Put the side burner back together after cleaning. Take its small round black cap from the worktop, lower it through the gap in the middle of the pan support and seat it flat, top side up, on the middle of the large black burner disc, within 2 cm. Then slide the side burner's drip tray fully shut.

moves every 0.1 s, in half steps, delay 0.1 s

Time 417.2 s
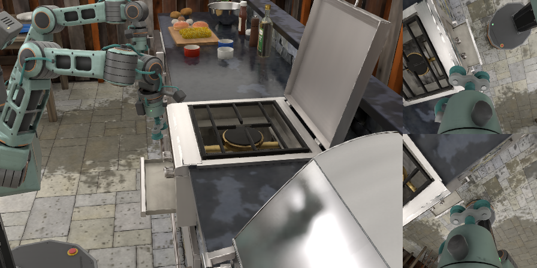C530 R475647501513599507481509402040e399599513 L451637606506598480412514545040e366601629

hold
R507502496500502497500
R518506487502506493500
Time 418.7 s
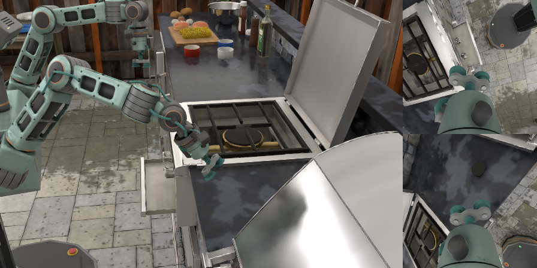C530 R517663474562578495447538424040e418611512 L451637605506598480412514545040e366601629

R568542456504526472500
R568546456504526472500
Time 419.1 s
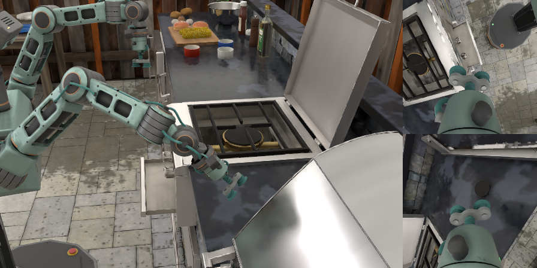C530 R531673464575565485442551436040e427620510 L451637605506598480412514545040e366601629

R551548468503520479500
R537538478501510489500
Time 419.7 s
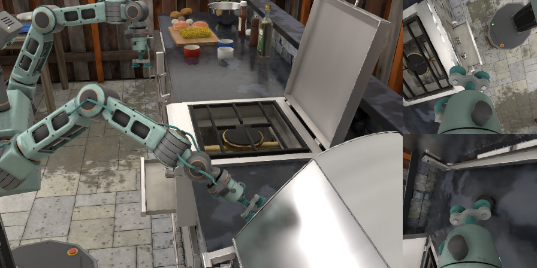C530 R539681459579557478442558442040e434628508 L451637605506598480412514545040e366601629

R500500500
R503502500
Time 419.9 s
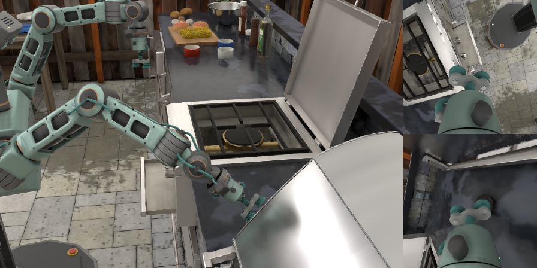C530 R539681459579557478442558442040e434628508 L451637606506598480412514545040e366601629

R508508500
R515514505501498499500
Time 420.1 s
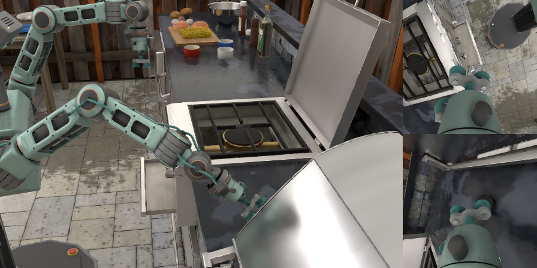C530 R540682459579557478442557442040e434629508 L451637605506598480412514545040e366601629

R522522507
R524528506
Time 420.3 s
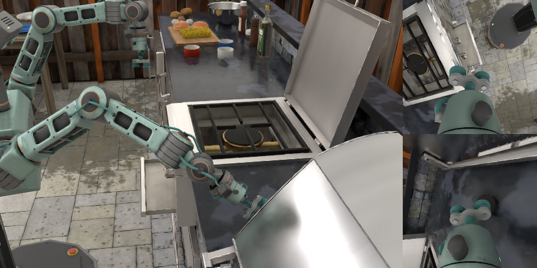C530 R542684460579557479443558442040e436631507 L451637606506598480412514545040e366601629

R515534505500498500500
R501534507500496500500
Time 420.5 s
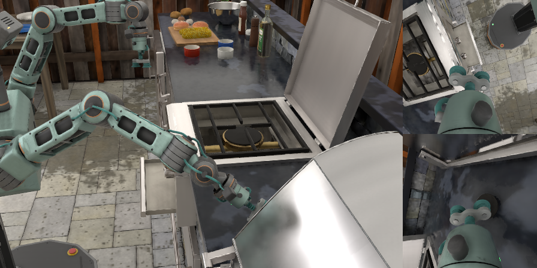C530 R544688460579557480443558442040e437634506 L451637605506598480412514545040e366601629

R477526510500490500500
R455522513500480500500
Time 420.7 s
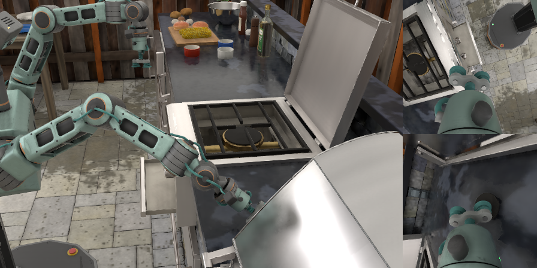C530 R542690461580557482445558440040e437633507 L451637606506598480412514545040e366601629

R443518514501472501500
R438514512501466501500
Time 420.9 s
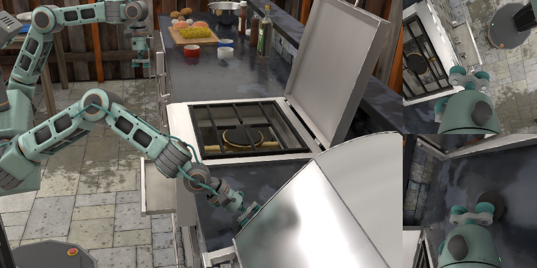C530 R536690463581557489451558435040e435630507 L450637606506598480412514545040e366601629

R437512513503464500500
R437510513503462500500
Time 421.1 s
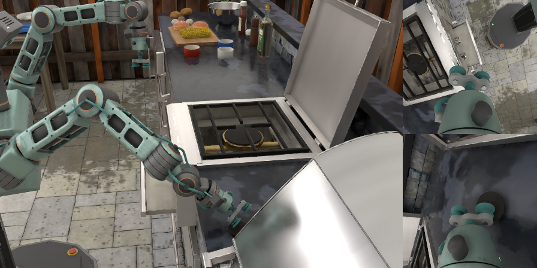C530 R528690465582557502462557428040e433627505 L450637606506598480412514545040e366601629

R444502512503462500500
R457496509503466503500
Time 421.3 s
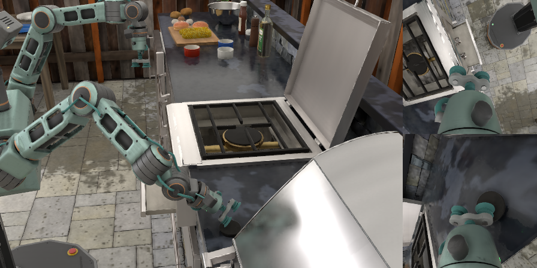C530 R523690466581558513471557423040e431624502 L450637606506598480412514545040e366601629

R478492506501474516500
R496492504496484528500
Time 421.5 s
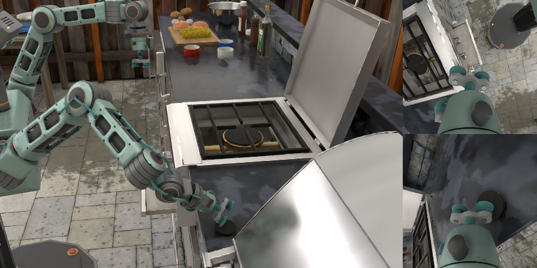C530 R521689467575563519474555421040e430624498 L451637605506598480412514545040e366601629

R504492504492490534500
R503494503491492535500 L500500503
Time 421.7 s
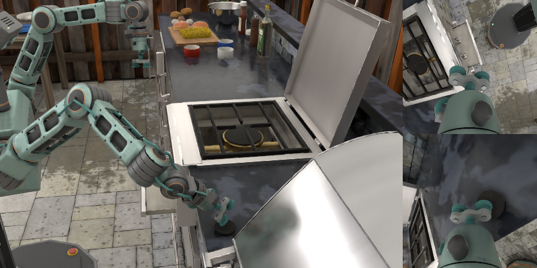C530 R522688467568571519471550419040e431624497 L451637605506598480412514545040e366601629

R501498499489492536500
R500500497489494536500
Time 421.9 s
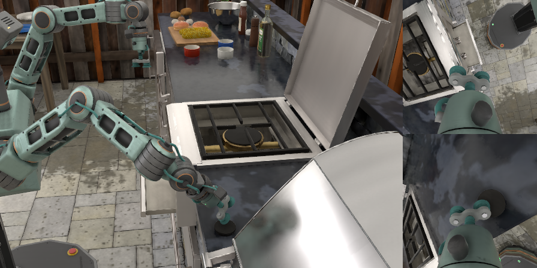C530 R522688467558580518467543416040e432627495 L451637606506598480412514545040e366601629

R500504497488494535500
R499506499490494533500
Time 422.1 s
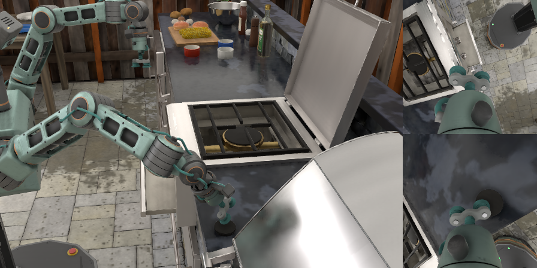C530 R522688467544589515463533413040e434629492 L451637606506598480412514545040e366601629

R497506497491496529500
R497506497493498522500
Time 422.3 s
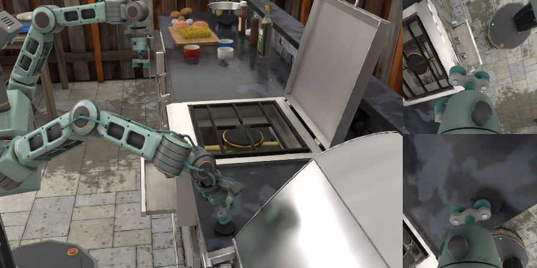C530 R522689466535593513461527412040e435633487 L451637606506598480412514545040e366601629

R499502499495498512500
hold
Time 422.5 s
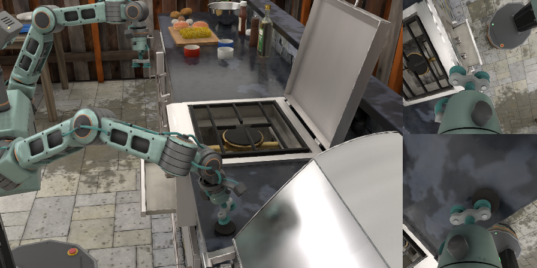C530 R522689466531594512461524411040e436636484 L451637605506598480412514545040e366601629

hold
hold
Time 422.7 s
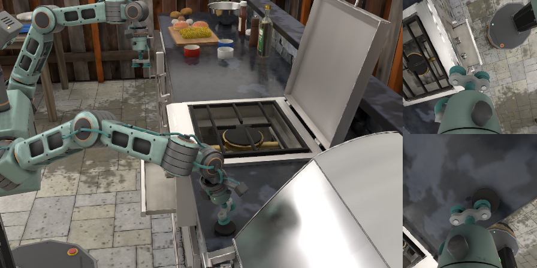C530 R522689466531594512461524411040e436636484 L451637606506598480412514545040e366601629

R500508497500500500460
R503516495
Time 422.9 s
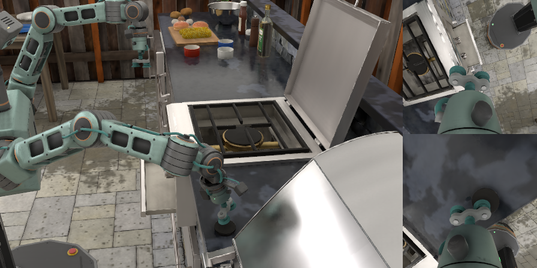C530 R522690466531594512461524411040e436636484 L451637606506598480412514545040e366601629

R506520495
R507520499
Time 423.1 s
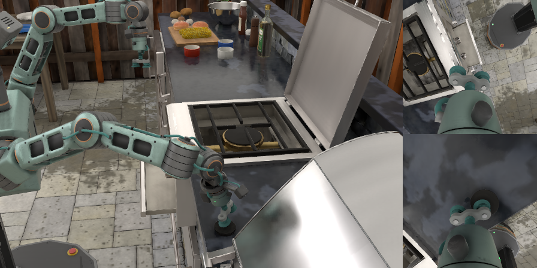C530 R522692466531594512461524411000e437637483 L451637606506598480412514545040e366601629

R507520502
R508518503
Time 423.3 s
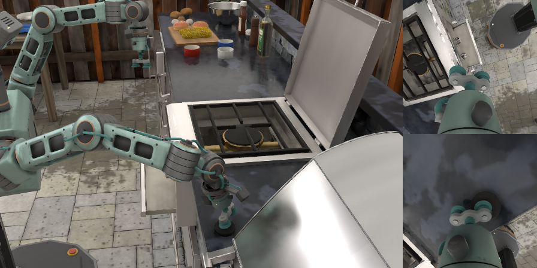C530 R523694466531594512461524411000e437639484 L451637606506598480412514545040e366601629

R507514502
R506512500
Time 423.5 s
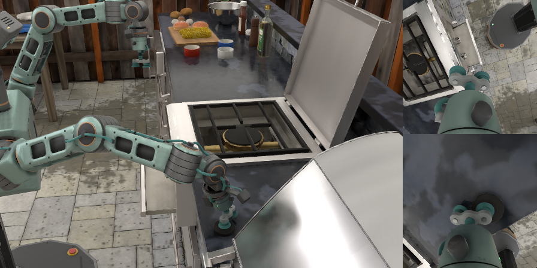C530 R523695466531595511461523411000e438640483 L451637606506598480412514545040e366601629

R506510500
hold
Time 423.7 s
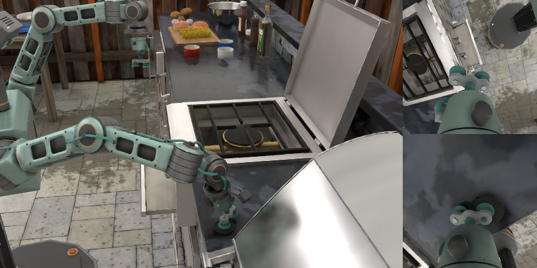C530 R524695466529595509461521410000e438641483 L450637606506598480412514545040e366601629

hold
R505494503
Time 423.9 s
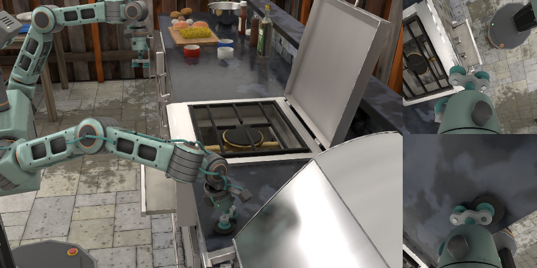C530 R524695466529595509461520410000e438641483 L450637606506598480412514545040e366601629

R507476507506500492500
R506448516509498489500
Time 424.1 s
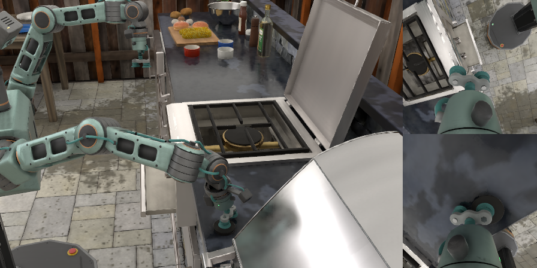C530 R524694467530595509461521410000e438640484 L451637605506598480412514545040e366601629

R503426527512496487500
R504420550519494483500
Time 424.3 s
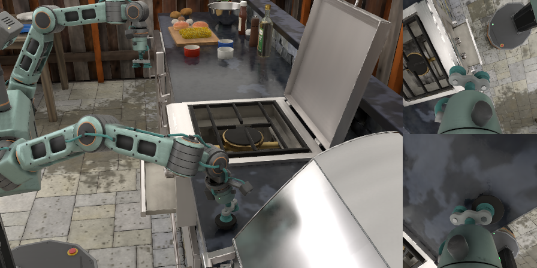C530 R525686469533594511463524410000e436637483 L451637606506598480412514545040e366601629

R510430571521494481500
R514452592518494481500
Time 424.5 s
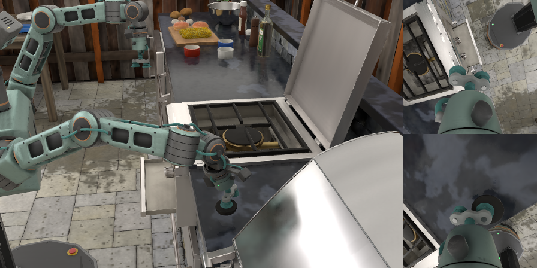C530 R525679477538591517466531411000e435633485 L451637605506598480412514545040e366601629

R517474603518492481500
R516486611520492480500
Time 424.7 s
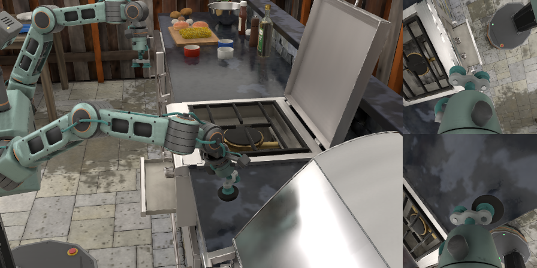C530 R527676490543587523471538412000e434630493 L451637606506598480412514545040e366601629

R516492609520492480500
R515494610520492480500
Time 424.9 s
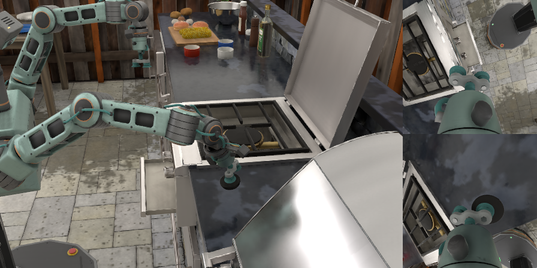C530 R529675499546584527474542413000e433627500 L451637606506598480412514545040e366601629

R515494610518494481500e490484557
R516494611518494481500e488488553
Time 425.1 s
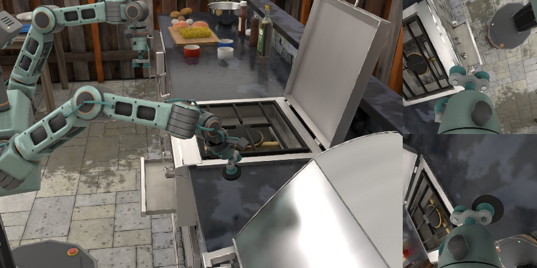C530 R530675511550580532478547415000e432626507 L451637605506598480412514545040e366601629

R516494611518492481500e492496548
R516494611521492481500e494500548
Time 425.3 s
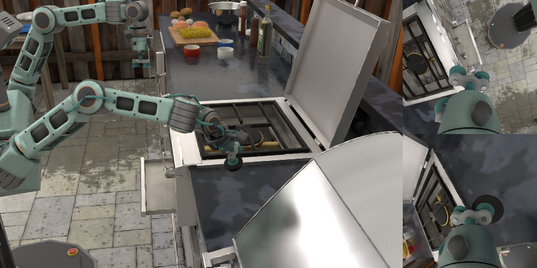C530 R532674525554575538484553417000e431626513 L451637606506598480412514545040e366601629

R515496610519492483500e494502548
R515496613518492481500e496506547
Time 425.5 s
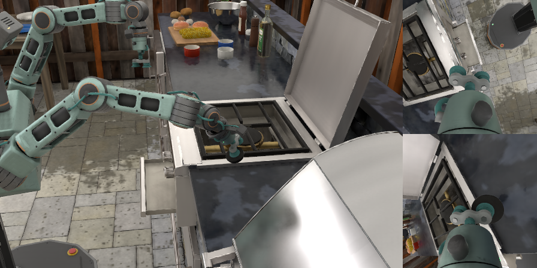C530 R533674534556572541488557419000e431626518 L451637606506598480412514545040e366601629

R515494610518492481500e496510544
R515494610520492480500e498512542
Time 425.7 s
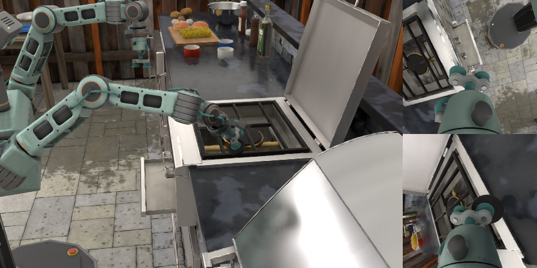C530 R535674548560565547494562422000e430627523 L451637606506598480412514545040e366601629

R515496613520492480500e499516541
R515496613520492480500
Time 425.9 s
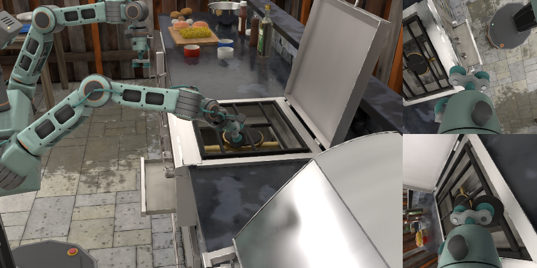C530 R537674560562559551499566424000e430629528 L451637606506598480412514545040e366601629

R515496613520492480500
R513496611518492481500
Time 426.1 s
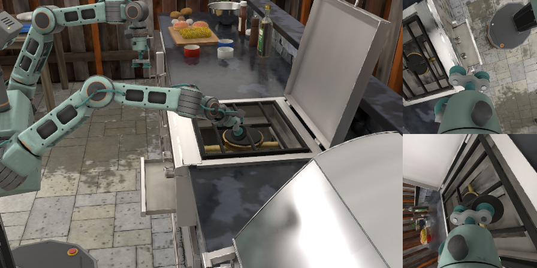C530 R538673569564555554503568427000e430632532 L451637606506598480412514545040e366601629

R513498611519492483500
R515502607515494487500
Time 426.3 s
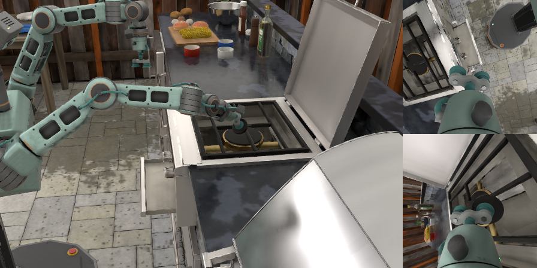C530 R539673584565548558509572431000e431636536 L451637606506598480412514545040e366601629

R517508600510496491500
R516512590
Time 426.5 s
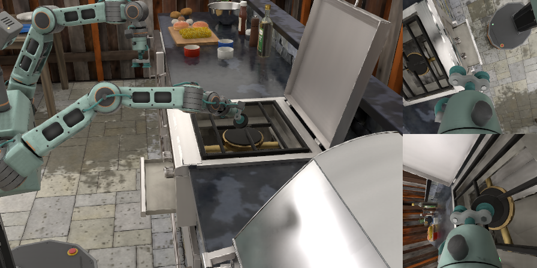C530 R541674591566547559510572431000e433641539 L451637606506598480412514545040e366601629

R514512576
R509510556
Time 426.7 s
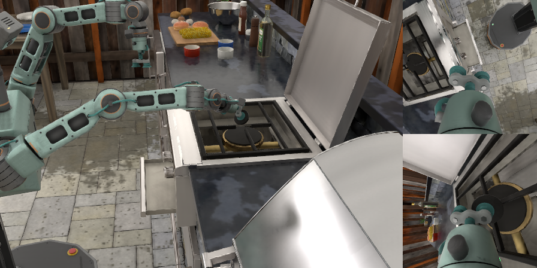C530 R542676600566547559510572431000e436648541 L451637606506598480412514545040e366601629

R508506536
R505502517
